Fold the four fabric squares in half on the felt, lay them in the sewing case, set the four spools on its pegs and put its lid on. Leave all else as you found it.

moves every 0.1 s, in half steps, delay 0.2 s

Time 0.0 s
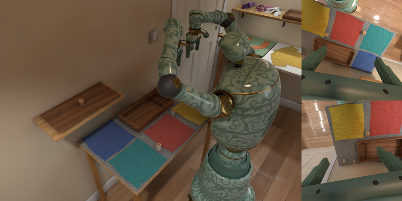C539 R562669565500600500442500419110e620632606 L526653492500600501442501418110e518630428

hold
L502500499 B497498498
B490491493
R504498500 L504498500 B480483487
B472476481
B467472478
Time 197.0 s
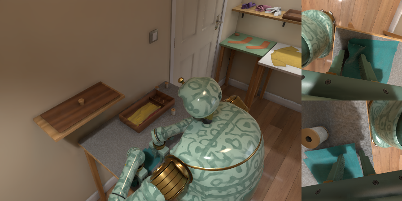C539 R508778450497600502574504433034e568738488 L477777417497600502426496567034e460733347

hold
hold
L500502500
L500504500
L500504500499500498500
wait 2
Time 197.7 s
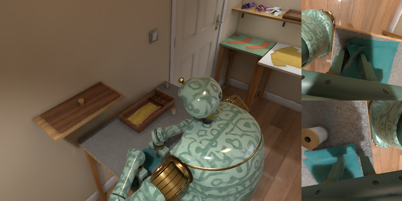C539 R508778450497600502574504433034e568738488 L477778417497600503426496567033e460733347

R500504500500500500495 L500504500500500500496
R498504501 L499504503
R498504501499500498496 L499504503499500498496
R496504502499500498495
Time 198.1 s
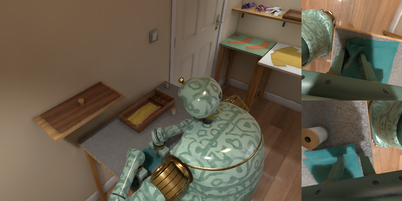C539 R508778450497600502574504433030e568738488 L477778417497600503426496567029e460733347

R496504502499500498496 L498504501499500498496
R496504502497500499495 L497504504
R496504502 L497504504498500496496
R497504504499500498495 L496504505
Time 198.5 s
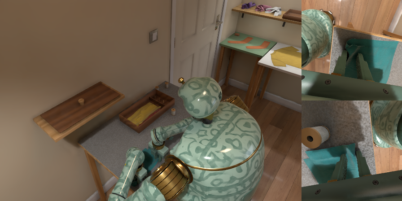C539 R507778450498600502574503433020e567737488 L477778418498600502426497567021e460733347

R496504505499500498500 L496504505496500497495
R494504506496500497495 L492504507
R492504507 L494504506499500498496
R494502506499500498497 L494502506499500498500
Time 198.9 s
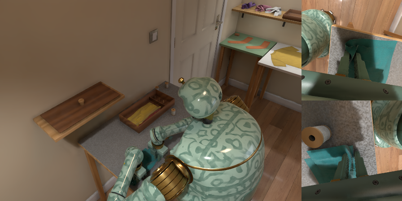C539 R506778451499600501574502433010e567737489 L476778419499600501426499567012e459732349

L495502503499500498497
R499500503500500500497 L496500502
R499498503 L497498499
R499496503 L497496499
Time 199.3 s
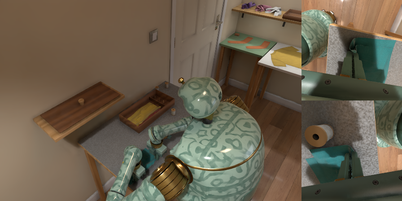C539 R505778452500600500574500433002e566736489 L475778420500600500426500567002e459732350

L498496501500500500497
L500498500
R500500500500500500504
L502500499498500501504
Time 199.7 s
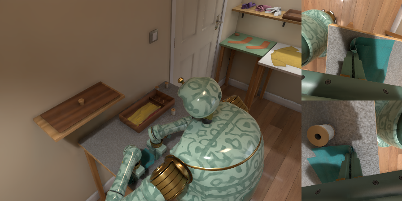C539 R505778452500600500574500433002e566736489 L475777420500600500426500567002e458732350

Le504506500
hold
hold
hold
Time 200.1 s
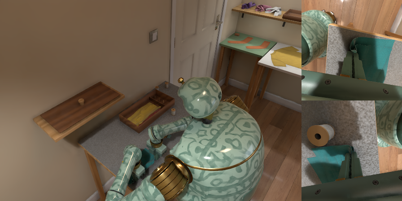C539 R505778452500600500574500433002e566736489 L475777420500600500426500567002e458732350

R501486502501500502500 L495484503504500503500
R497472504505500504500 L490468508505500504500
R494464506505500504500 L489460509505500504500
R491460509505500504500 L487460509504500507500
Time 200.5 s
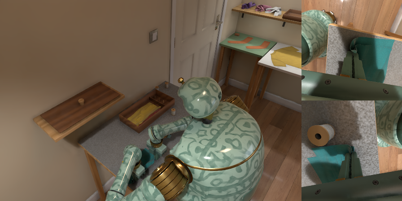C539 R505776452498600501574502433002e565735490 L474775420499600501426498567002e457731350

R490456510505500504500e482478517 L484458513504500507500e484484513
R487456514505500504500 L482454517506500506500
R482452517506500506500 L480450518506500506500
R479448521506500506500 L478450519506500506500
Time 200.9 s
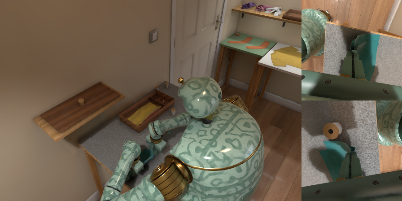C539 R503767454495600504574507433002e561730494 L471766423495600505426493567002e453727353

R478446522506500506500 L478450522505500504500
R476446522506500506500 L474448523504500507500
R474446523505500504500e473442526 L474446523504500507500
R474446523505500504500 L474446523505500504500
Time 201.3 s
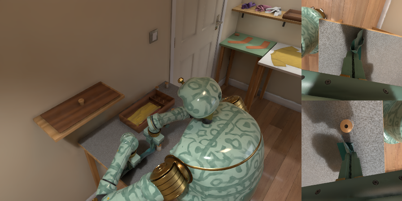C539 R498756459490599508574513434002e556721499 L466755427491599509426487566002e448719357

R473444526505500504500 L472446524505500504500e484470520
R473442526505500504500 L471446525505500504500e485468522
R472442527505500504500 L469444526504500507500e486464524
R472446524505500504500 L471446525503500505500e488464523
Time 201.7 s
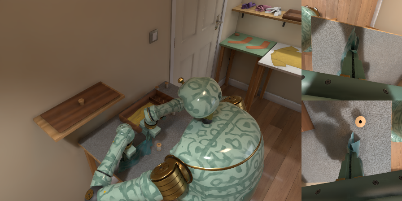C539 R492744464487598511573517434002e551709503 L461743432487598512427483566002e444712362

R484466516 L484466516
L496488505501500502500
R500498500 L500498500
hold
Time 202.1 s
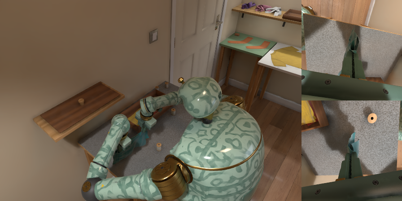C539 R487736468485598514573520435002e549704504 L456735437485598513427480565002e442707365

hold
hold
hold
hold
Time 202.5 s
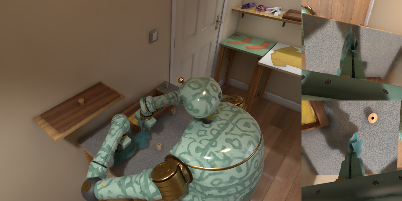C539 R487736468485598514573521435002e549704504 L456735437485598514427479565002e442707365

B501498500
B502491500
B505480500
B508469500
